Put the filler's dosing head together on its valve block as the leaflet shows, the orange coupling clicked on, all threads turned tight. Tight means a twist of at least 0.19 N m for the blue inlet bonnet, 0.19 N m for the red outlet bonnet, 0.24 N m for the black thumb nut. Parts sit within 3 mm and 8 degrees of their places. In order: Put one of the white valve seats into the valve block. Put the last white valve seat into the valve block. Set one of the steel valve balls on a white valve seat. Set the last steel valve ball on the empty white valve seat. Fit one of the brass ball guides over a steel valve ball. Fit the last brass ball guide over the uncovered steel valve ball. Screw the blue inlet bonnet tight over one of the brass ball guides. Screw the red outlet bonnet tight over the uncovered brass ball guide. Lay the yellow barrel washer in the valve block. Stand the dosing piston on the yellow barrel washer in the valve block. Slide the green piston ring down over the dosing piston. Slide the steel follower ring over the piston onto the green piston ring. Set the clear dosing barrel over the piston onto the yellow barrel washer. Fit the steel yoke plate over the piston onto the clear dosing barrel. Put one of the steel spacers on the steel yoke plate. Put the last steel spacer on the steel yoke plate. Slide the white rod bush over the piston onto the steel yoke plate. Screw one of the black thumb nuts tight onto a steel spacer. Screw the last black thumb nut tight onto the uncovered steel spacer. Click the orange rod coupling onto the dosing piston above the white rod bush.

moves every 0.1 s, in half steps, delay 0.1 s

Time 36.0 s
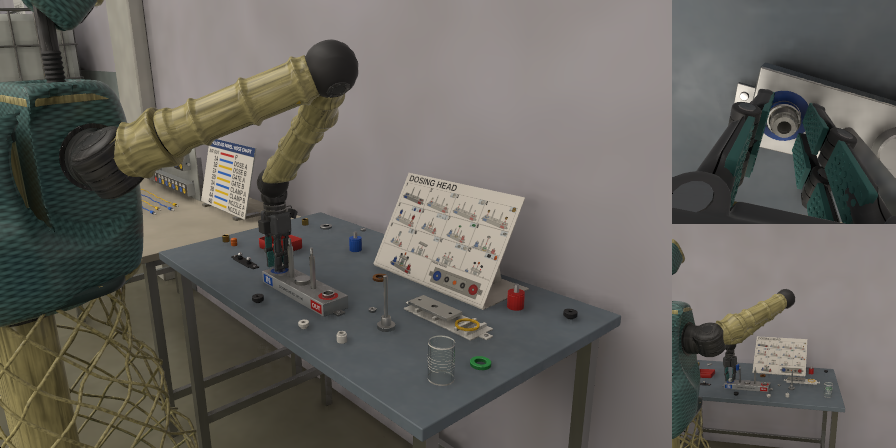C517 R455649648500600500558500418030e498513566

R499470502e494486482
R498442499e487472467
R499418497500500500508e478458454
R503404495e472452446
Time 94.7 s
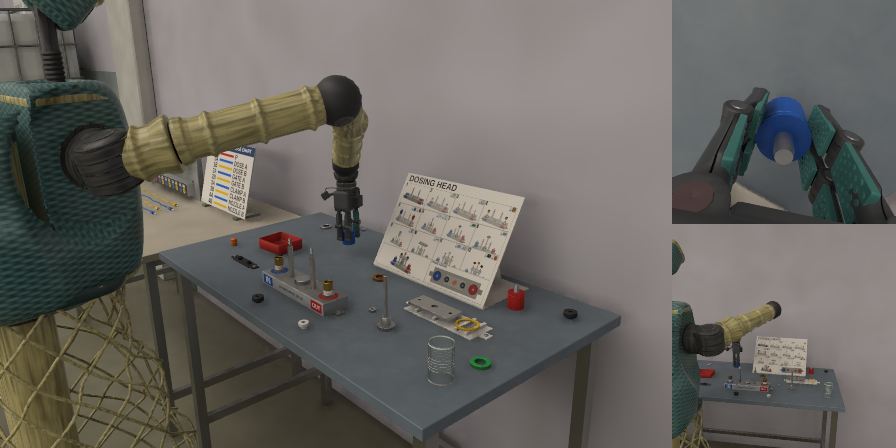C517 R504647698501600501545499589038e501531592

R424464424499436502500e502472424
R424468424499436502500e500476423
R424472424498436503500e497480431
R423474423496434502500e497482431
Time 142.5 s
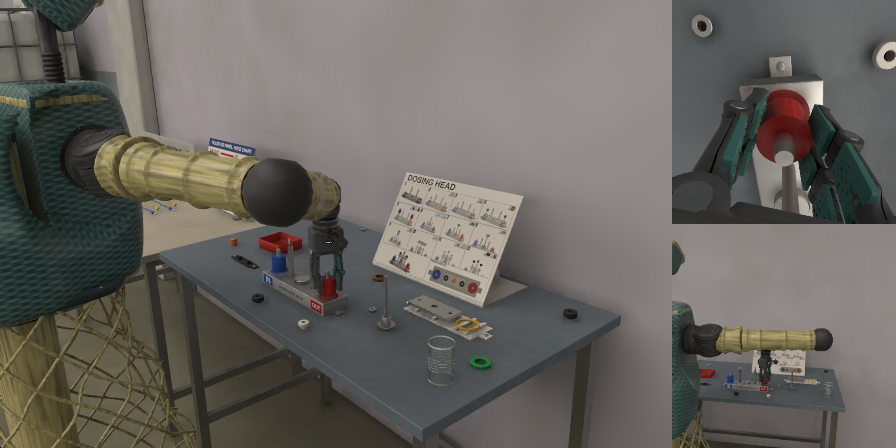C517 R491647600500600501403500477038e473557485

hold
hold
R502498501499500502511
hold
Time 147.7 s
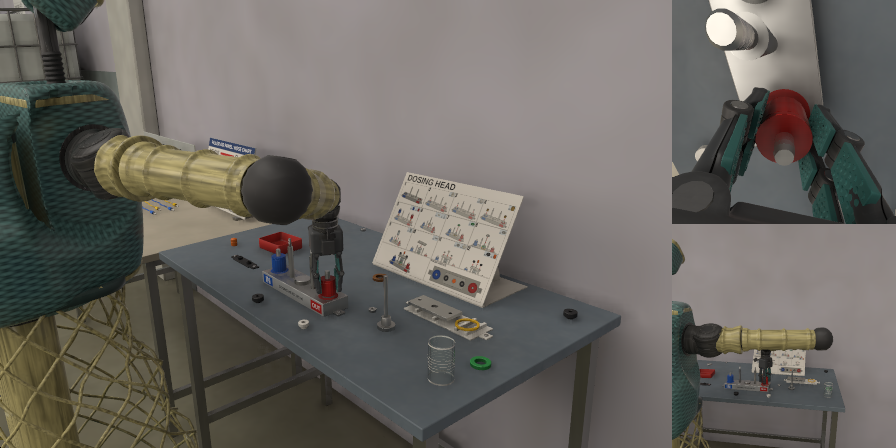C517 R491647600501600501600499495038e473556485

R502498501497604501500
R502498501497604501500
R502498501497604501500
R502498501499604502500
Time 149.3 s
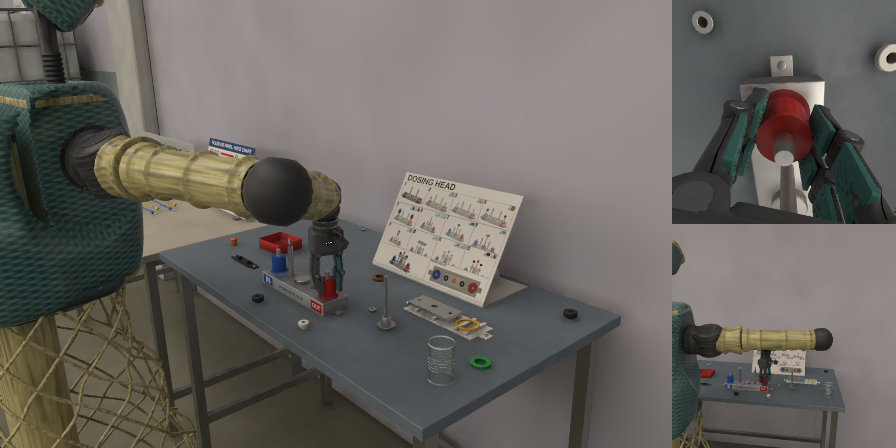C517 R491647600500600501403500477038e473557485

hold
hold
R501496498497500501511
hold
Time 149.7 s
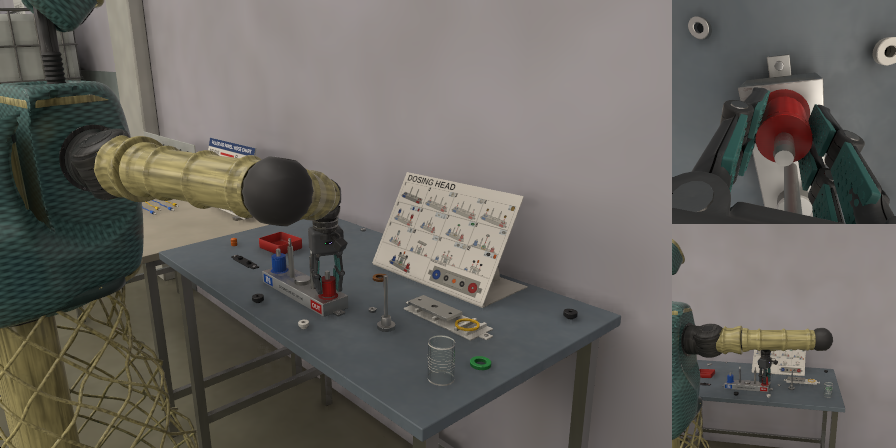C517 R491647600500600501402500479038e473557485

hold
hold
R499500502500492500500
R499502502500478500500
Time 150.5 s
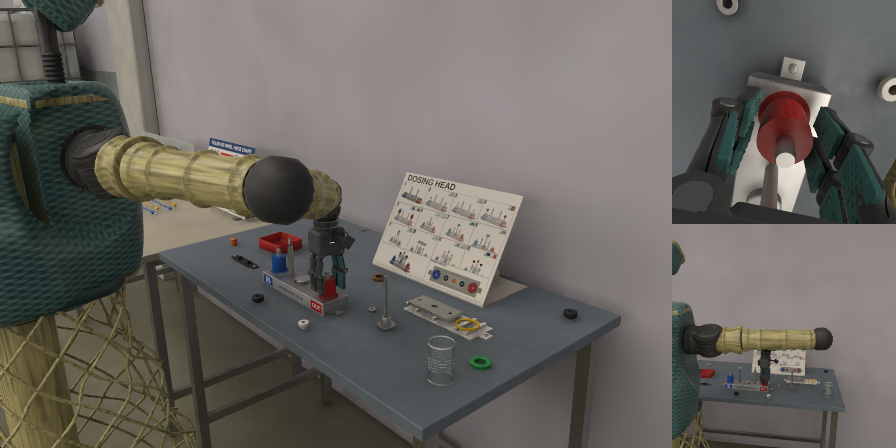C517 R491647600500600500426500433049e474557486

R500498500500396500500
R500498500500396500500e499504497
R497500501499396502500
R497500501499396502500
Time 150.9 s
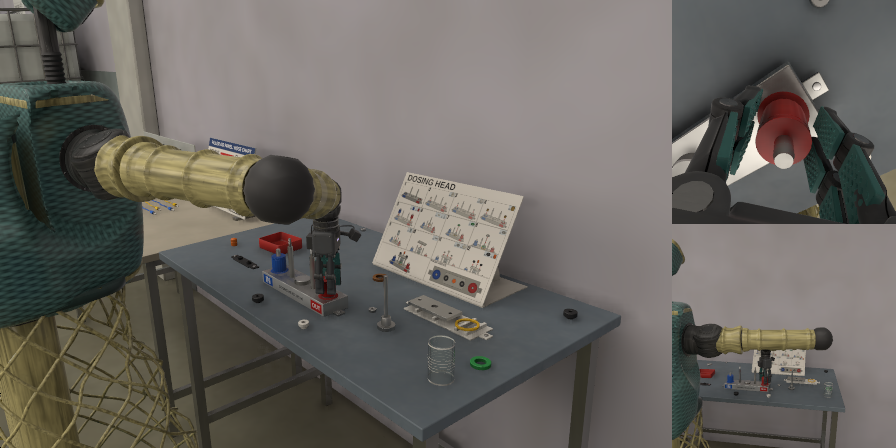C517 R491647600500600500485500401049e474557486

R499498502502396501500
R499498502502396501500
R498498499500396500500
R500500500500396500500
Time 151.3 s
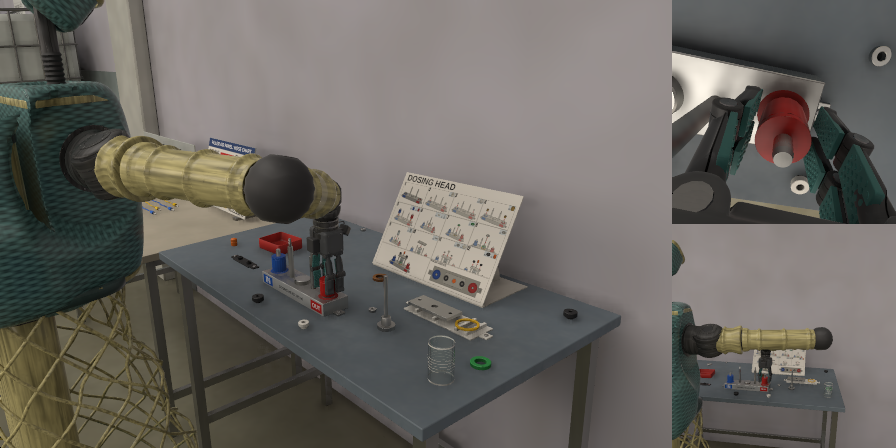C517 R491647600500600500566500425049e474556486

R499500502502396501500
R499498502502396501500e499504497
R500498500500396500500
R500500500500396500500
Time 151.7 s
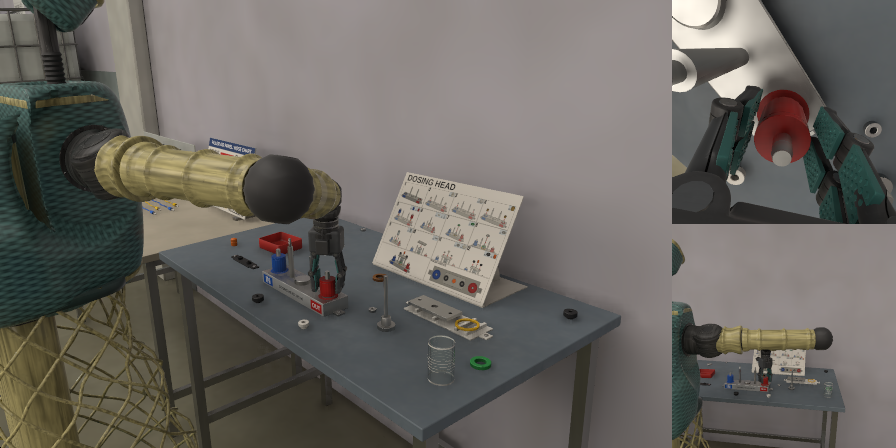C517 R491647600500600500600500493049e474557486

R499500502500396500500
R497500501500396500500
R499498502502396501500
R500498500502396501500
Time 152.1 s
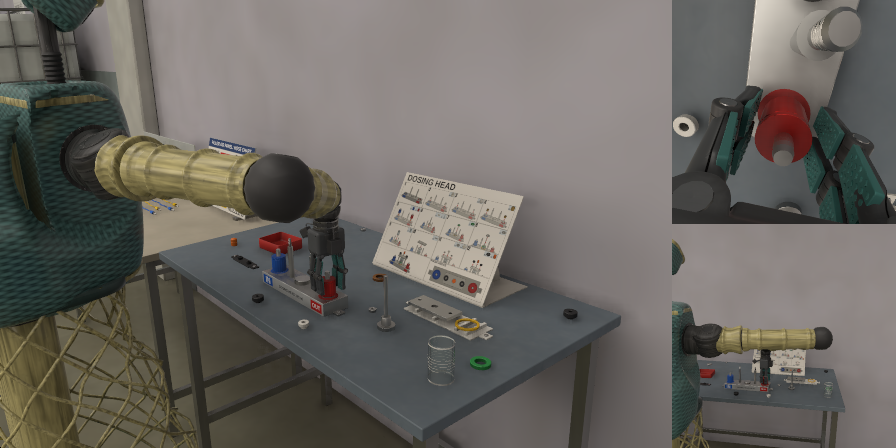C517 R491647600500600500582500558049e474556486

R500500500500396500500e499504497
R497500501500396500500
R497498501500396500500
R499498502502408501500
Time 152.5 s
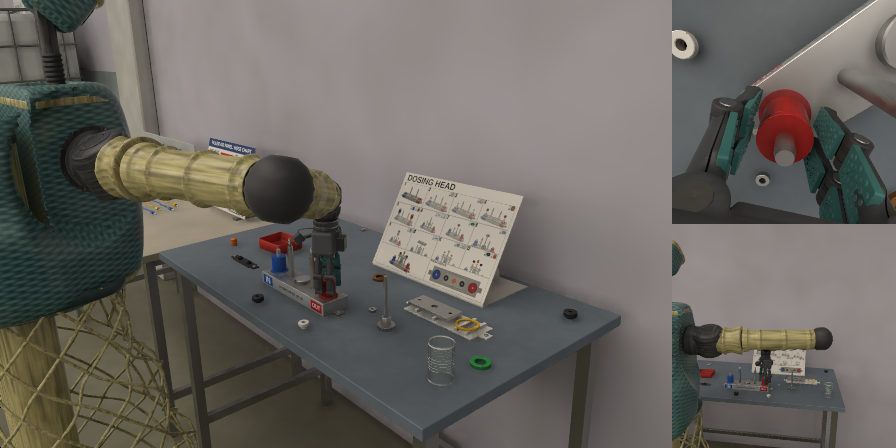C517 R491647600500600500508500600049e474556486

R499500502500442500500
R500500500500476500500
R500498500500494500500
hold
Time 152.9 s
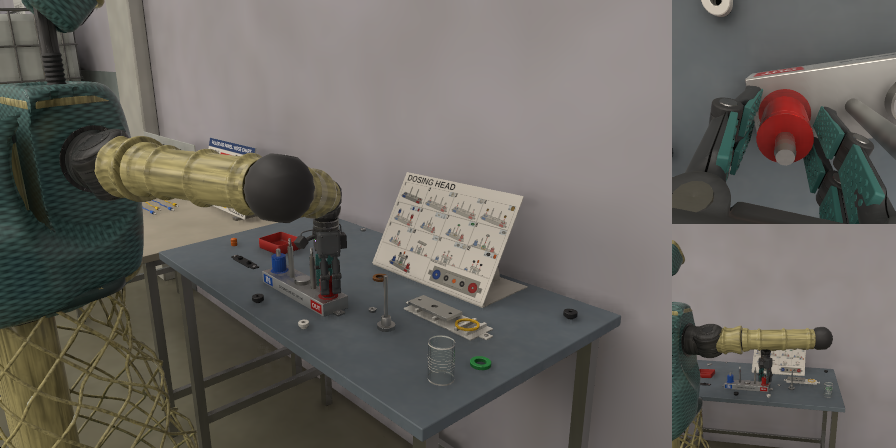C517 R491647600500600500481500598049e474556486

R499498502500500500500
R499500502500500500484
hold
hold
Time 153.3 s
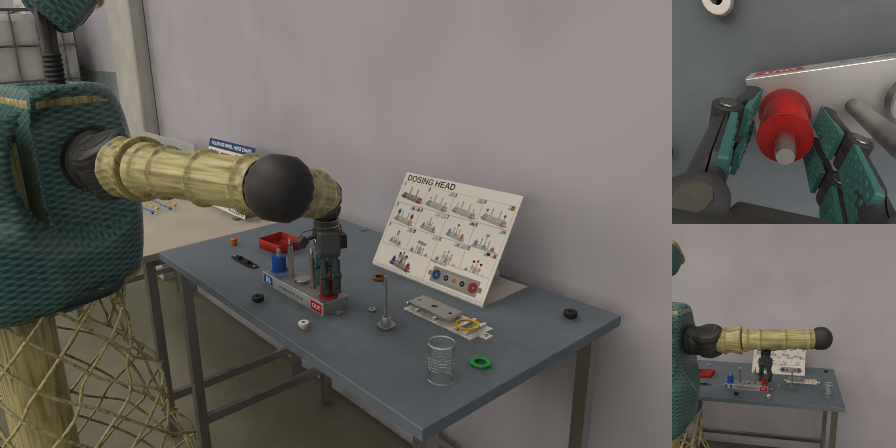C517 R491647600500600500481500598045e474556486

hold
R498498499500512500500
R498498499500552500493
R498498499498588499504
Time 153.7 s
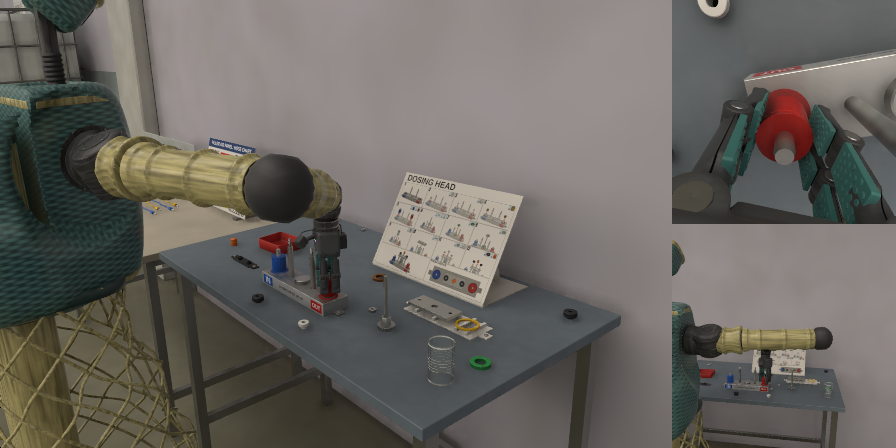C517 R491647600500600500497500600038e474556486

R498498499498602499500
R499498502498604499500
R499498502498604499500
R499498502498604499500e503504499
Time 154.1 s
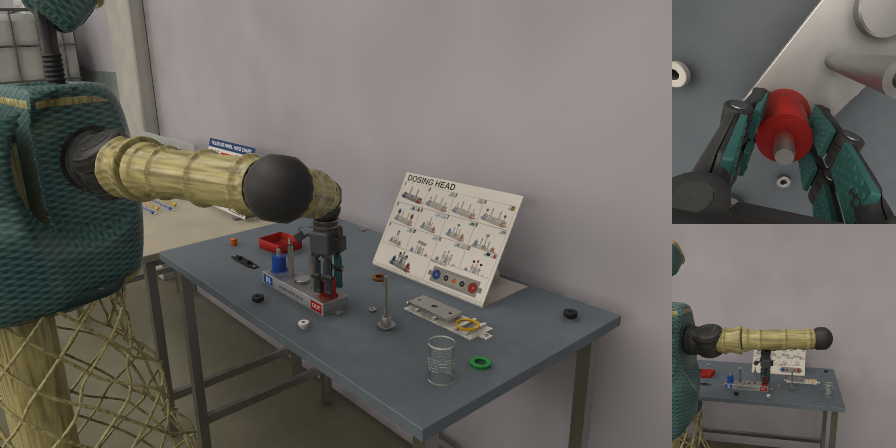C517 R491647600500600501567499574038e473556485

R499498502498602499500
R499498502497602501500
R499498502497604501500
R501498503500604500500
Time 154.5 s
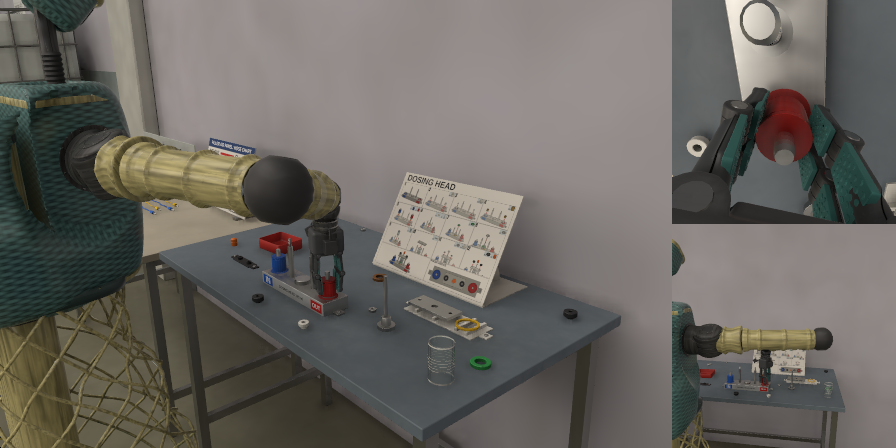C517 R491647600500600500599500516038e473557485

R501498503500604500500
R502498501500604500500
R502498501500604500500
R502498501498604499500
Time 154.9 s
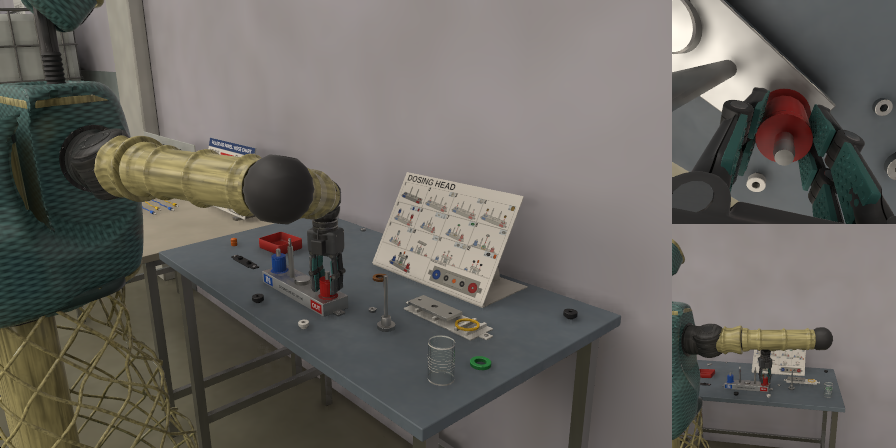C517 R491647600500600500576500435038e474556486

R503498502498604499500
R503498502498604499500e503504499
R503498502498604499500
R504496500498604499500
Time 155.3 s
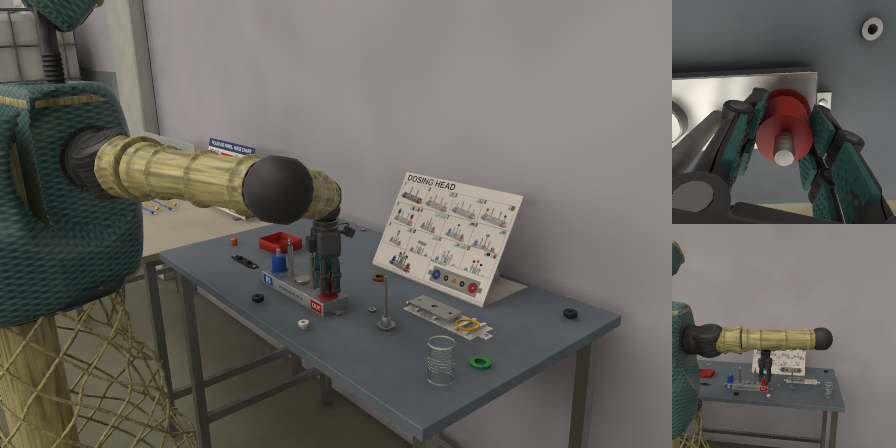C517 R490647600499600500509501400038e474557485

R503496499497604498500
R503496499497604498500
R503496499497604498500
R503496499497604498500
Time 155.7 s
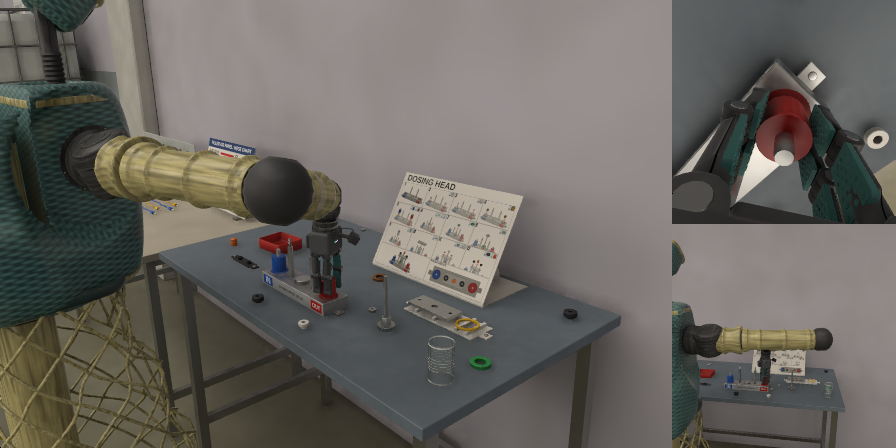C517 R491647600500600501437501422038e473557485

R504496498496604500500
R504496498496594500500
R502496497497560501500
R502496497497526501500
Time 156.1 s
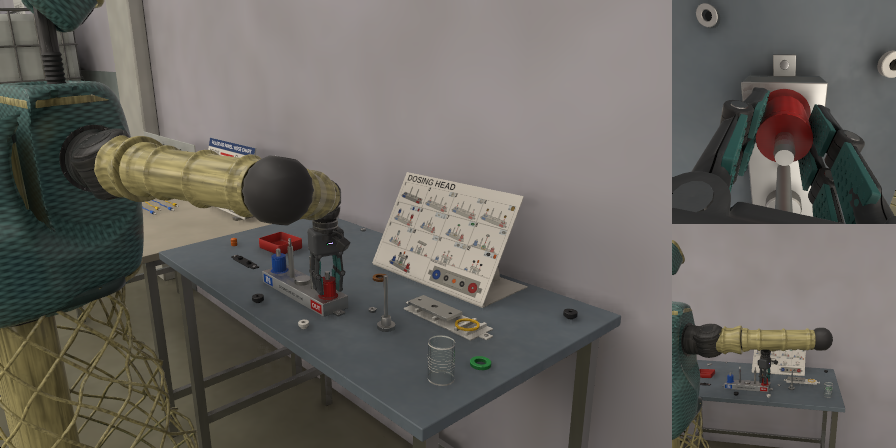C517 R491647600500600501404500472038e473557485

hold
hold
R502496497497500501511
hold
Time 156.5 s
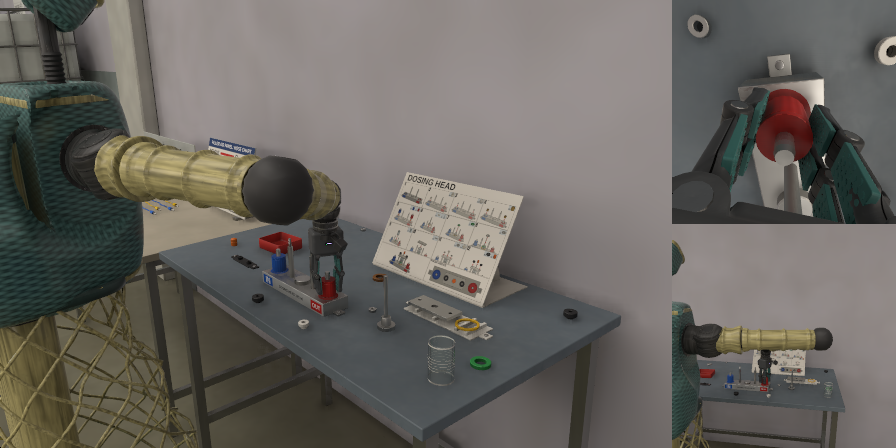C517 R491647600500600501402500478039e473557485

R501496498
hold
hold
R499500502500488500500
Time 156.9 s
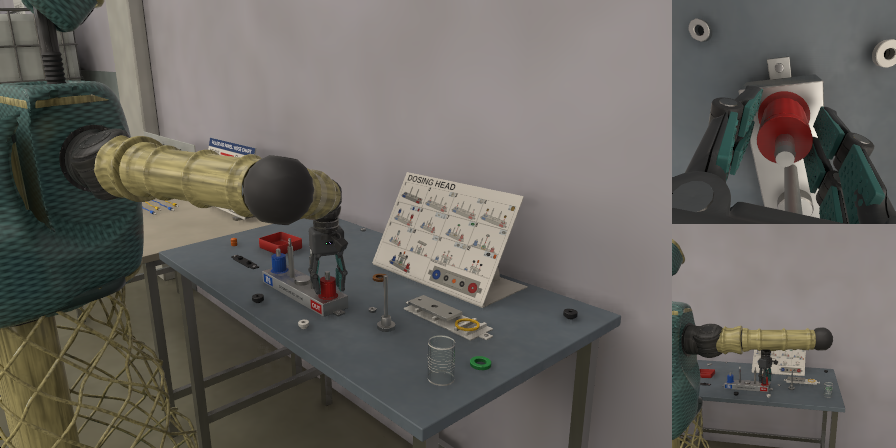C517 R491647600500600500402500478050e473557485

R500502500500470500500
R500502500500444500500e502504501
R499500502500416500500
R497498501500400500500
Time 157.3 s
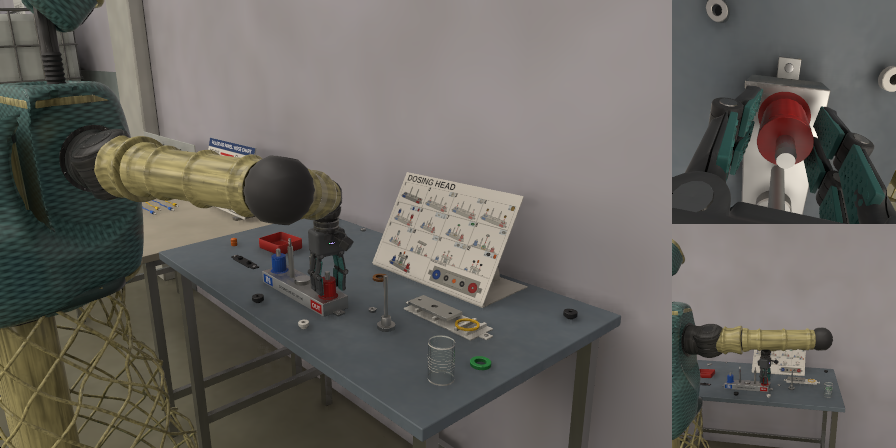C517 R491648600500600500419500442050e474557486

R497498501500396500500
R499500502500396500500
R500500500500396500500
R500500500500396500500
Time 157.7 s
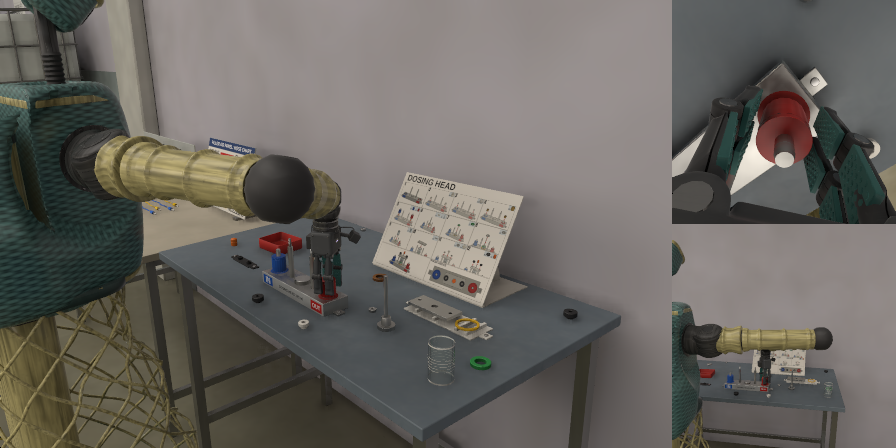C517 R491648600500600500483500401050e474556486

R500498500502396501500e499504497
R499498502502396501500
R497500501500396500500
R499500502500396500500
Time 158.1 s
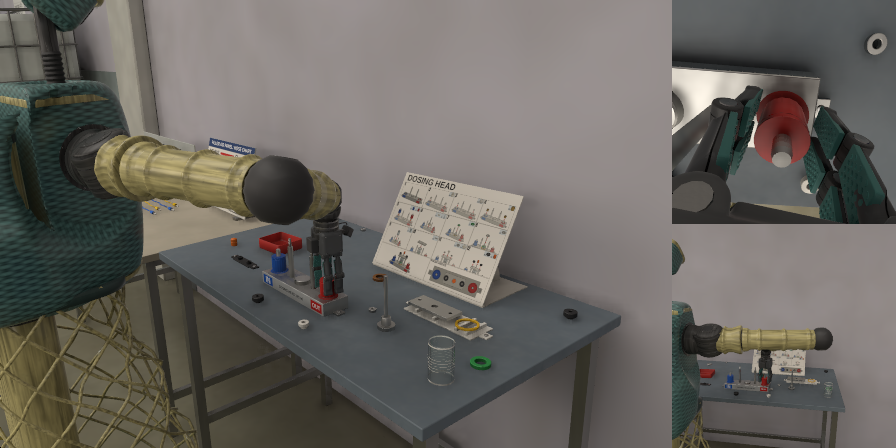C517 R491647600500600500557500418050e474557486

R499498502500396500500
R500498500500396500500
R498500499500396500500
R497500501500396500500e501506498
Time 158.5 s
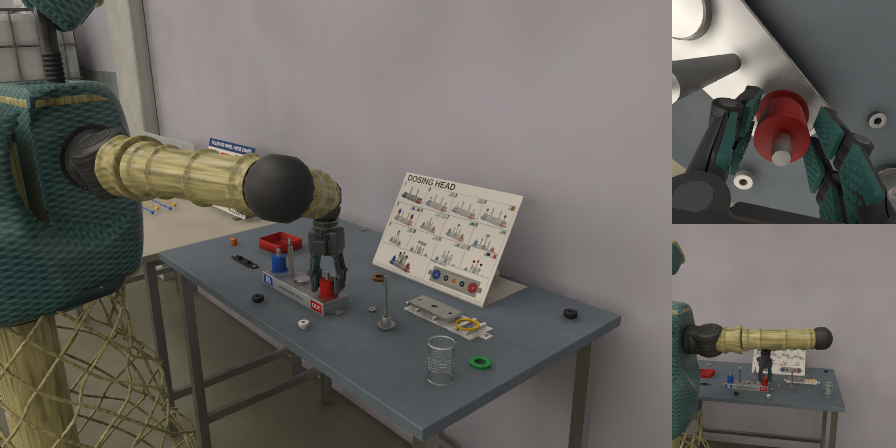C517 R491648600500600500598500482050e474556486

R499498502500396500500
R500500500500396500500
R500498500502396501500
R499500502501396503500
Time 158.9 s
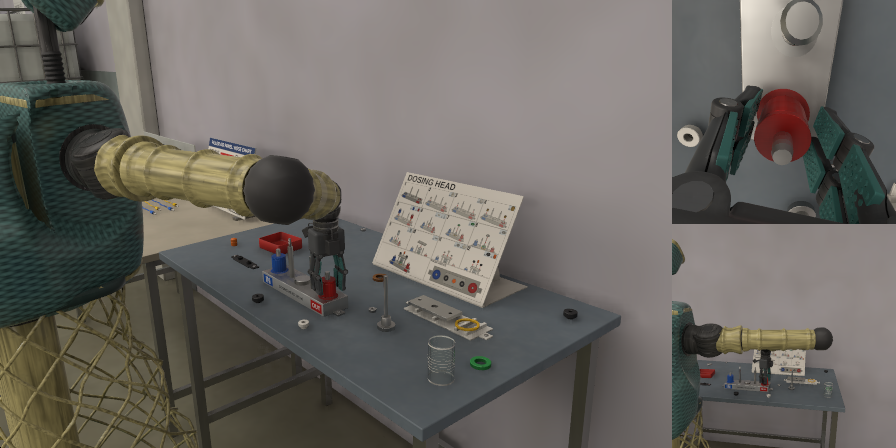C517 R491647600500600500583500556050e474557486

R499498502500396500500
R499498502500396500500
R498500499500396500500
R500500500502398501500
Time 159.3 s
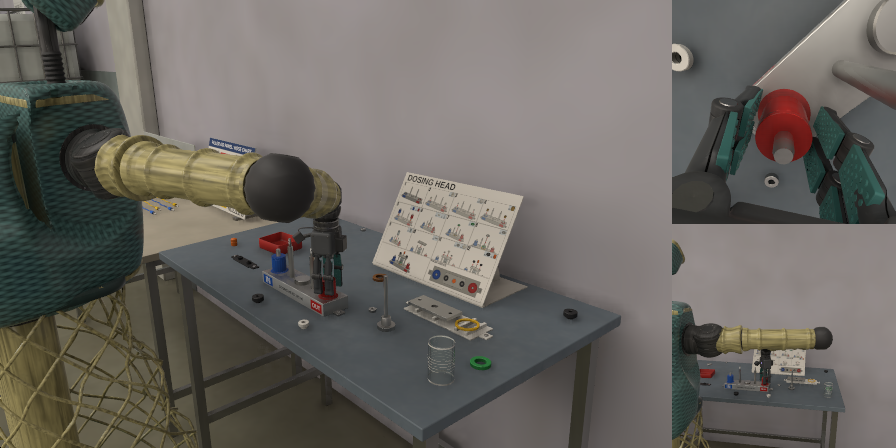C517 R491648600500600500520500598050e474556486

R499498502502420501500
R499498502500456500500
R499500502500484500500
hold
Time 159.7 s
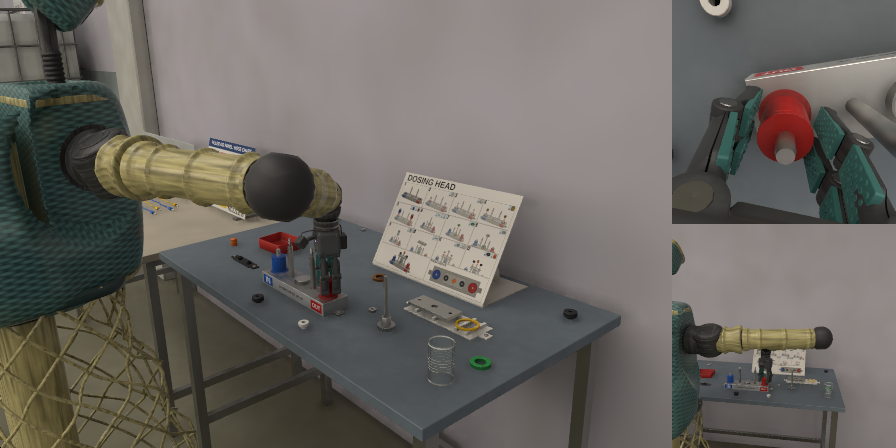C517 R491647600500600500481500598050e474556486

R498500499500500500500
R498498499500500500484
hold
hold
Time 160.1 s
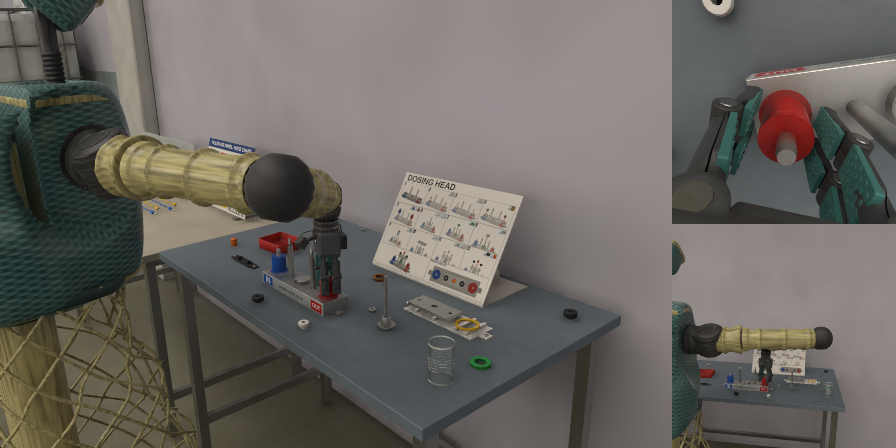C517 R491647600500600500481500598045e474556486

R500500500
R500500500498510499500
R500500500498548499494
R500500500498584499500e501508498
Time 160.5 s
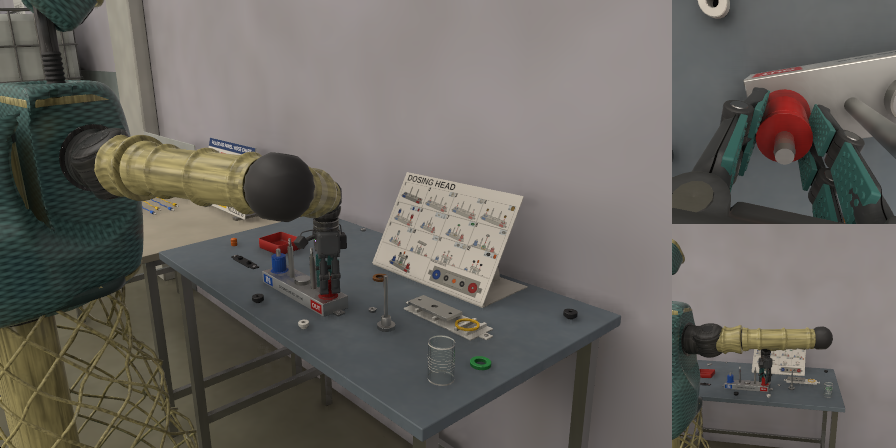C517 R491647600500600501496499600038e474556486

R500500500498600499500
R500500500498604499500
R500500500498606499500
R500500500497606501500
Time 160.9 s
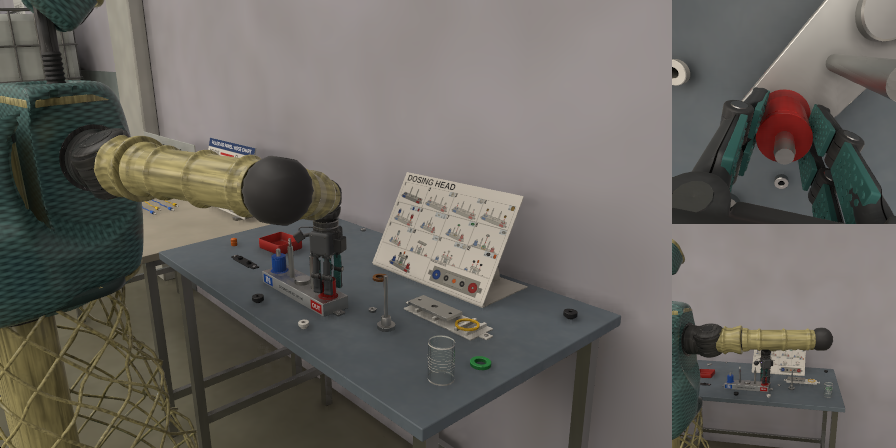C517 R491647600500600501566499575038e473557485

R500500500497604501500
R502500501497604501500
R502500501497602501500
R502500501497602501500
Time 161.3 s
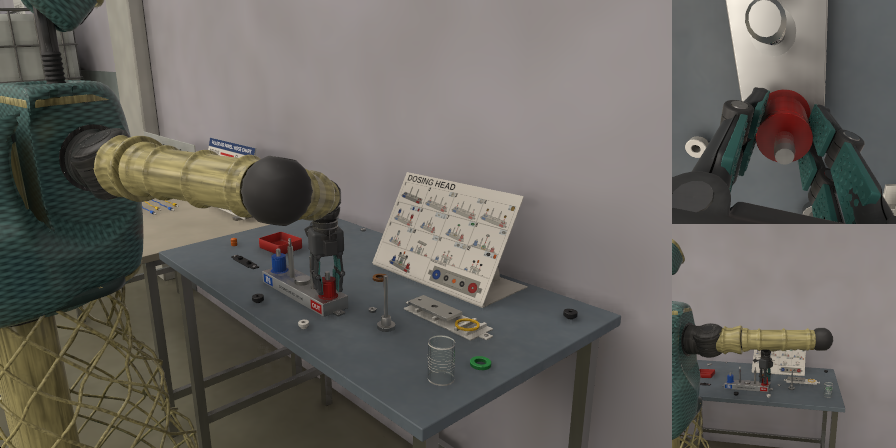C517 R491647600501600501600499508038e473557485

R502500501497604501500
R502500501497604501500
R502500501497604501500
R502500501497604501500e505504503
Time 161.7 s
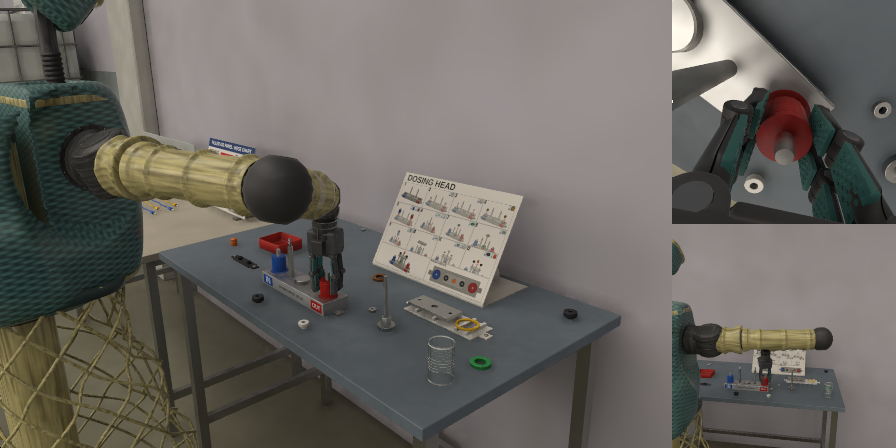C517 R491647600501600501583500444038e473556485

R502500501499604502500
R502498501500604500500
R502498501498604499500
R502498501498604499500
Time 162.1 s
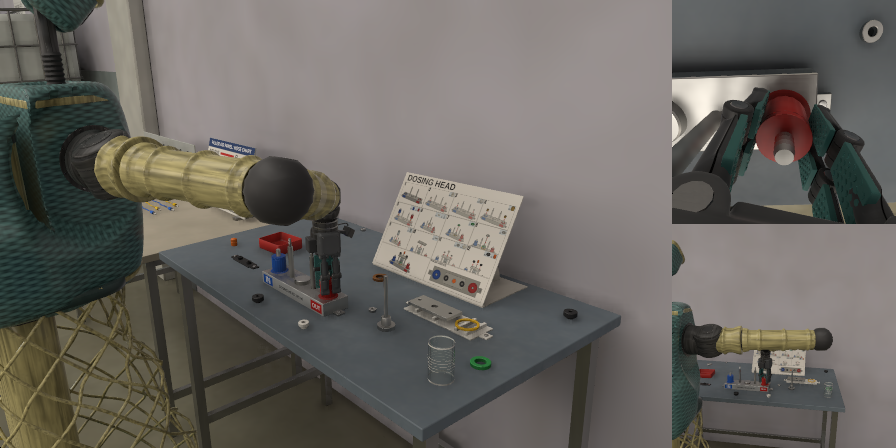C517 R491648600500600500510500401038e474557486

R503498499498604499500
R503498499498602499500
R503498499498604499500
R503498499498596499500
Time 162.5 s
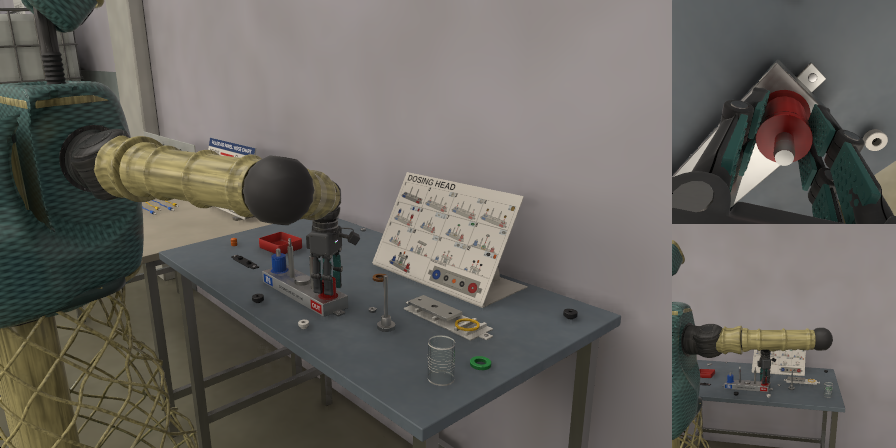C517 R491648600500600500439500421038e474557486

R502498501498564499500
R500498500497532501500
hold
R502498501500508500500
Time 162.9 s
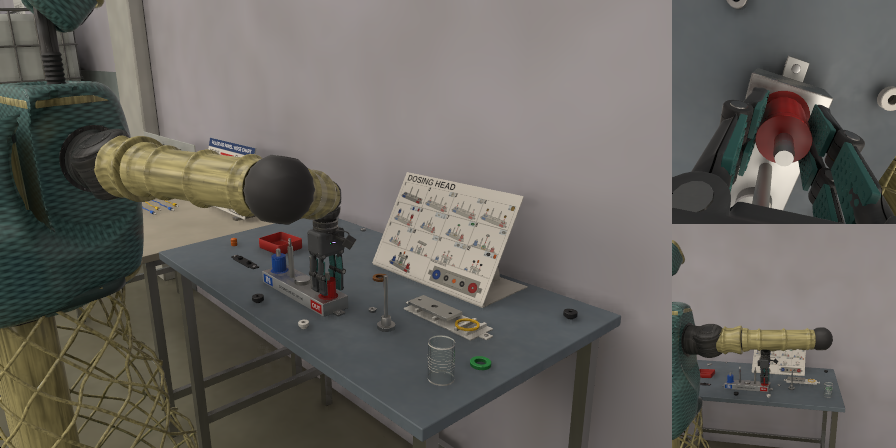C517 R491648600500600500419500441038e474557486

hold
hold
R500498500500504500510
R500498500500504500509
hold
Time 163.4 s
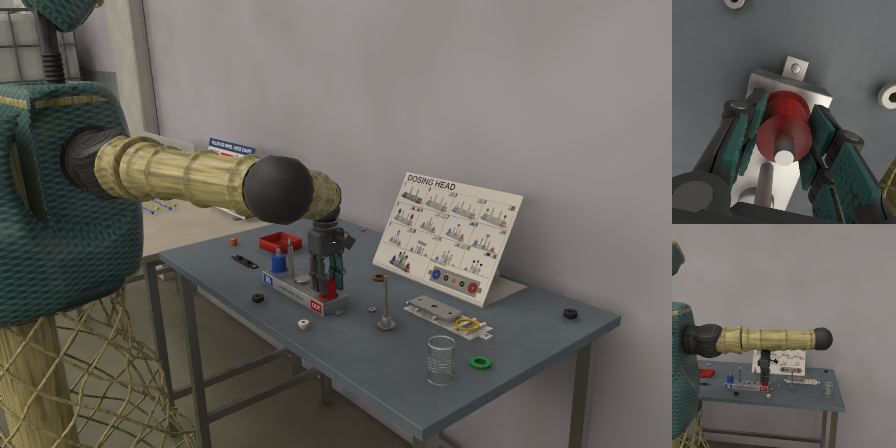C517 R491648600500600500418500442043e474557485

hold
hold
hold
R499488502
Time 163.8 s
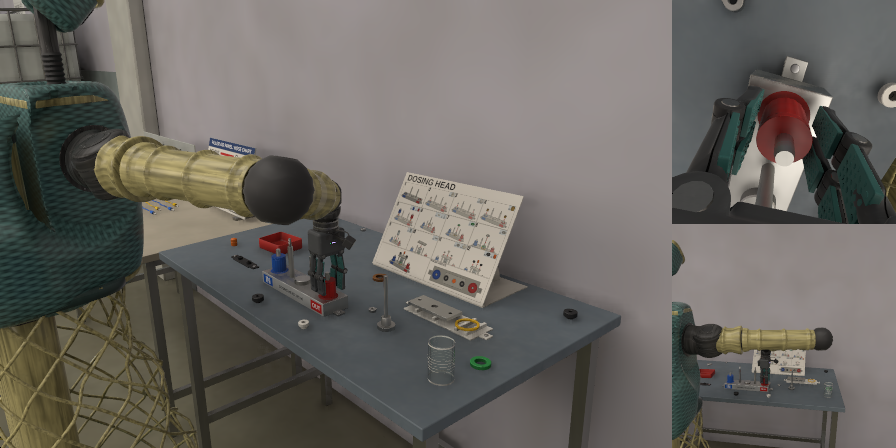C517 R491647600500600500418500443047e474557485

R499472502
R499448502
R499428502
R499416502
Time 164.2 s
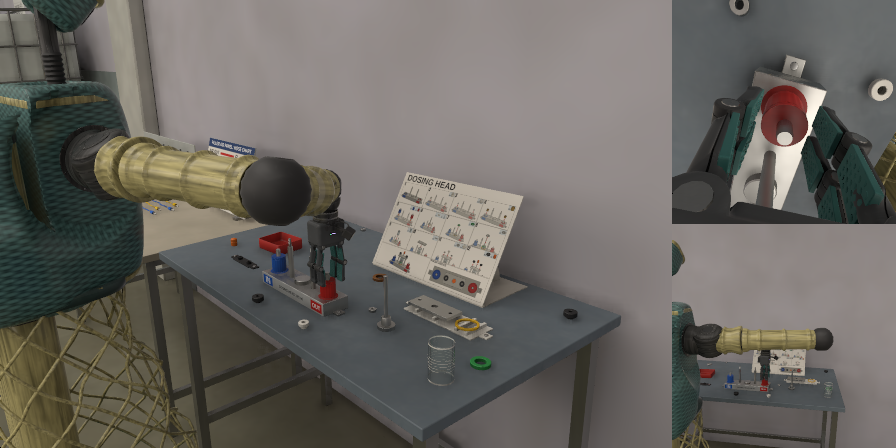C517 R491637600500600500418500443047e472556483

R502416501
R509428496
R520442491499498502521
R542466481
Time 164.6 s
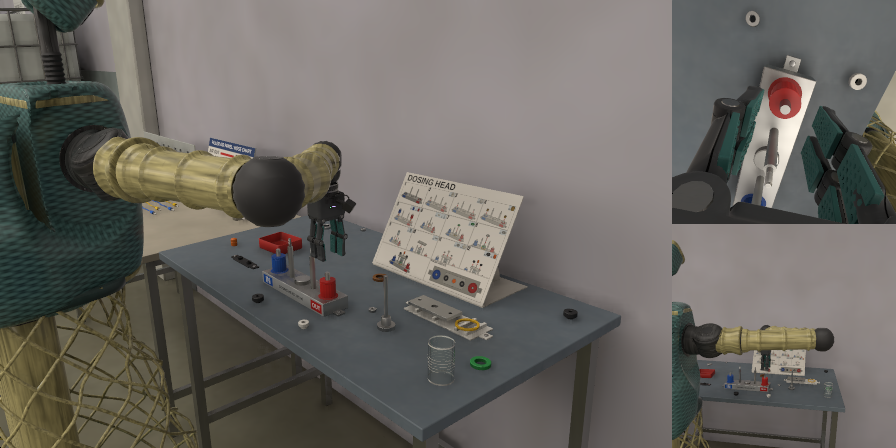C517 R493622599500600500418500443047e470556481

R562488470500498500500
R579502461500496500500
R591506454
R594506452498496499500
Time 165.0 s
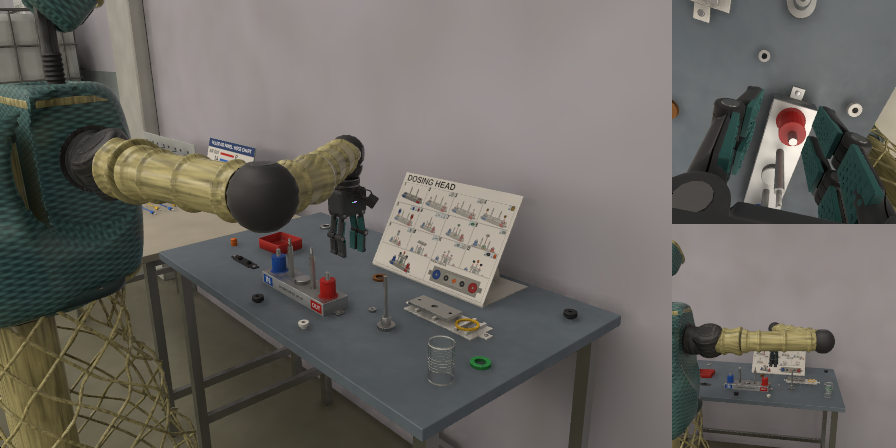C517 R510621591499600501419500441059e467558479

R593508454498496499500
R592508455498496499500
R593510454499496497500
R593518454
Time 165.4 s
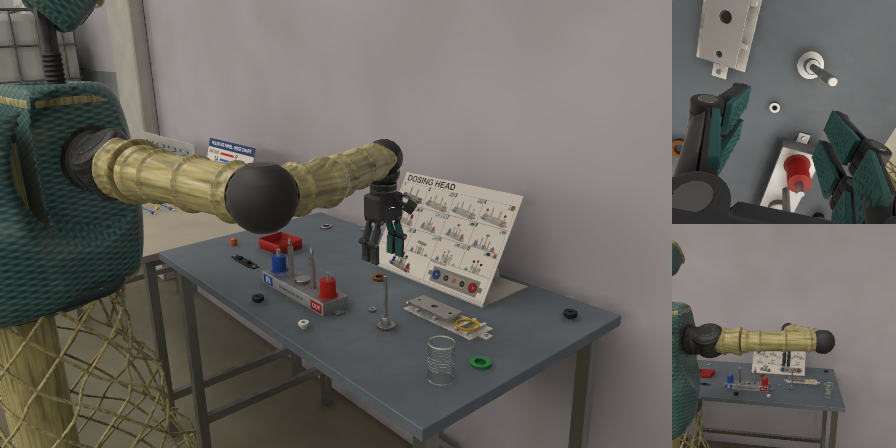C517 R528622583499600500421499439068e467558479

R591526454499496497500
R588538459
R582548461499498497500
R579558461499496497500
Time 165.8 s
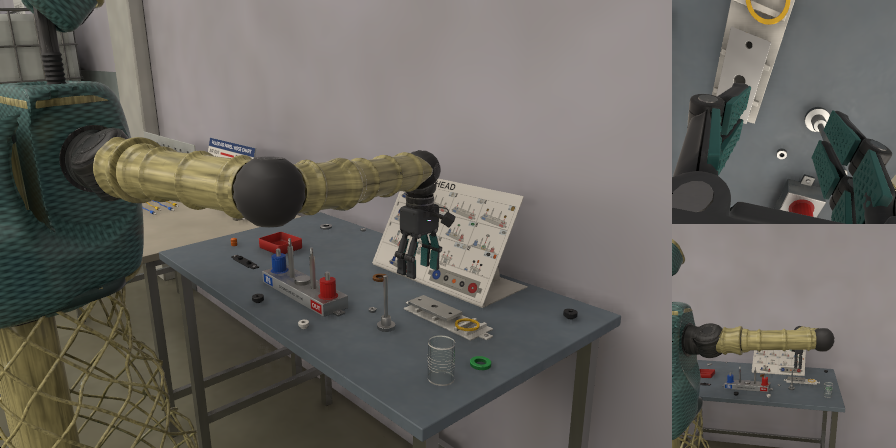C517 R549631572499600500422499437068e471555483

R574560463e527500525
R570562465499498497500e527506528
R570562465499498497500
R558554474
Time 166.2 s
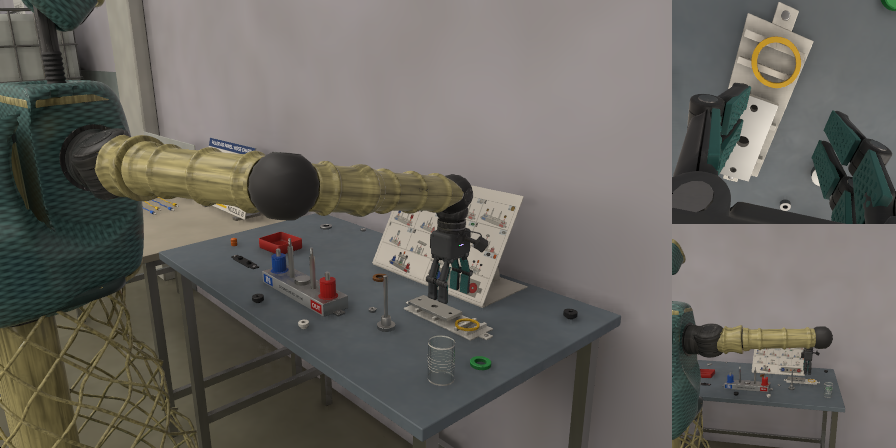C517 R566644564499600500424499435068e477555489

R541542483499498497500
R521528492
R505518499
R497506505
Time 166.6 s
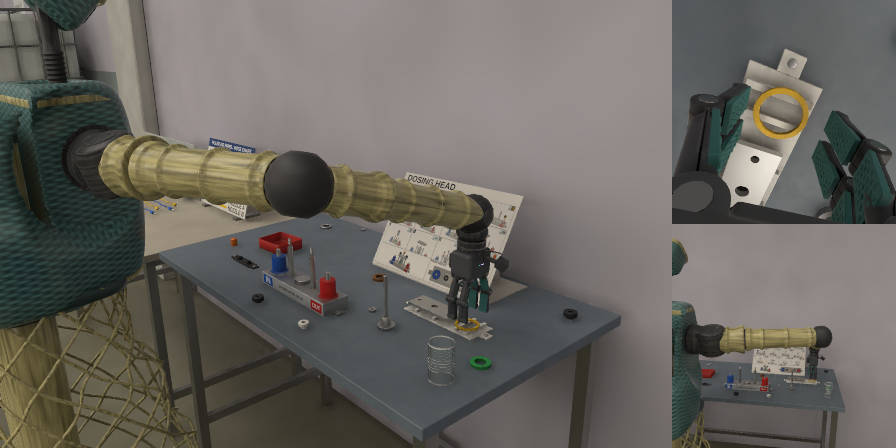C517 R572652561499600500424500435068e480555493

hold
R493496508
hold
hold
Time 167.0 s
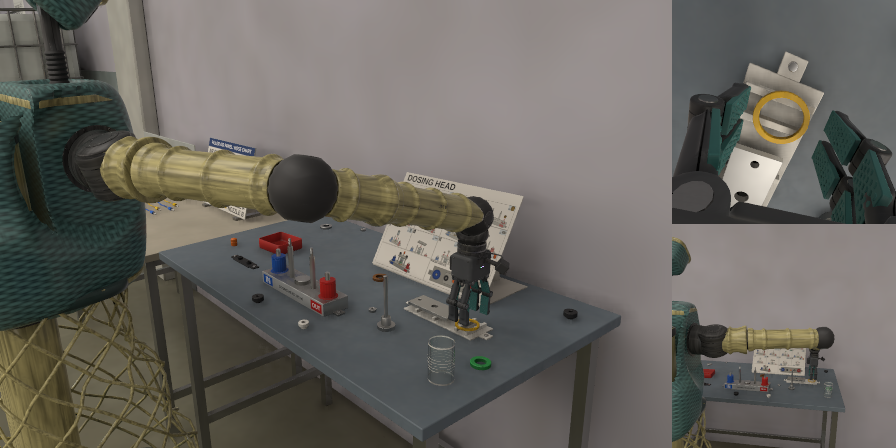C517 R572652561500600500424500435068e480555493

hold
R494498506
R491498507
R491498507
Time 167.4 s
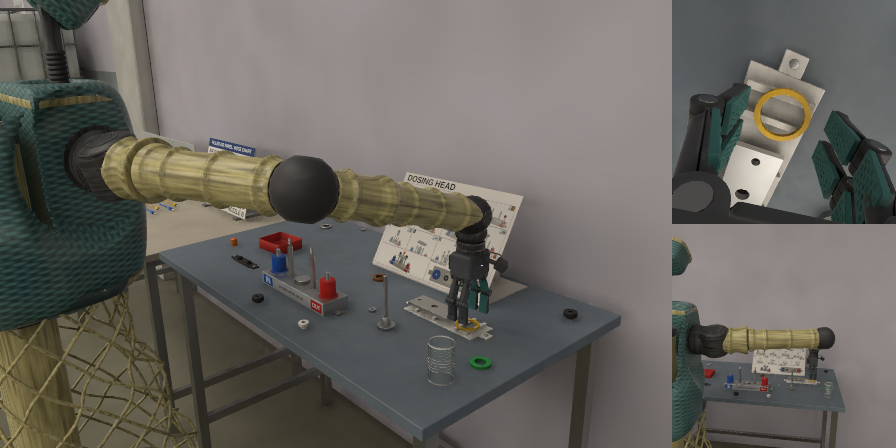C517 R572652562500600500424500435068e479555493

hold
hold
hold
R497508501
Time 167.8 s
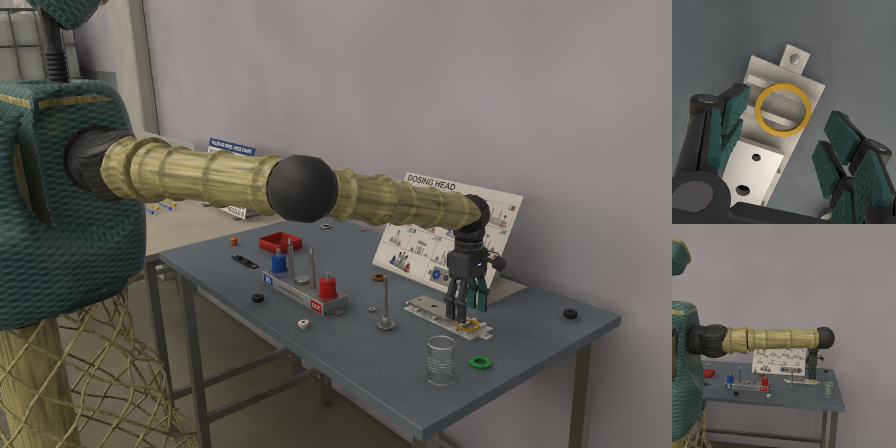C517 R571651562500600500424500435068e479555493

R499514502
R499522502
R499528502
R500526500
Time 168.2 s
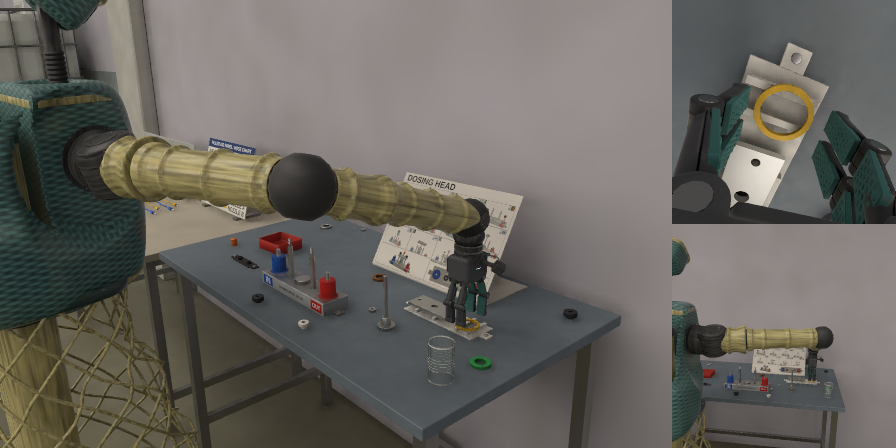C517 R571655563500600500424500435068e480555494

R500516500
R498508499
hold
hold
